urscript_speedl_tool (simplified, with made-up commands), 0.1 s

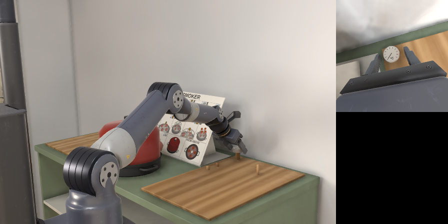R 274 505 1636, 50 74 45, 66 0 -75, 66. Base. Camera 562, -1 20 98, 100 3 0

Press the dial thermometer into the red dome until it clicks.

speedl(in_tool([0.000, 0.000, 0.000, 0.00, 0.00, 0.00]), a=5)
rq_move(101)
set_base([0.000, 0.000, 0.00])
